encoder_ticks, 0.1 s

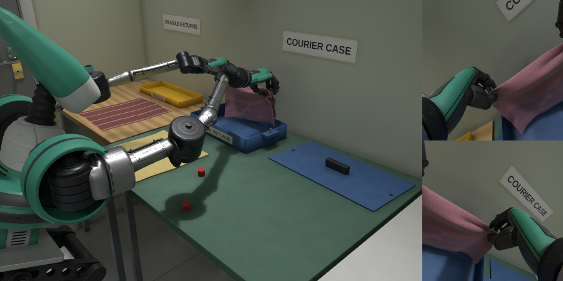R joints 112 8 -66 43 25 -51 48, 882 -84 175, 56 -5 -83, 83 -5 56, 6, tips 15 41 122, 21 61 125, 4 62 125, -12 57 122, -28 59 109. L joints 120 16 -88 43 51 -37 43, 893 124 176, 57 -3 -82, -82 5 -57, 3, tips 16 -42 122, 21 -60 125, 4 -60 124, -12 -57 122, -27 -59 109. Torso joints 86. Base. Camera -122 -961 601, 58 69 -42, 76 -65 -2
3317,2138,1299,2543,2331,1467,2591,6,15,41,122,21,61,125,4,62,125,-12,57,122,-28,59,109,3411,2229,1052,2538,2632,1629,2533,3,16,-42,122,21,-60,125,4,-60,124,-12,-57,122,-27,-59,109,86,0,0,2048

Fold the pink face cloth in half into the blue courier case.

3284,2122,1294,2505,2299,1517,2617,0,16,44,121,21,57,124,4,61,125,-12,57,122,-28,59,109,3372,2205,1052,2492,2608,1672,2541,0,16,-43,122,21,-58,124,4,-60,124,-12,-57,122,-27,-59,109,86,0,0,2048
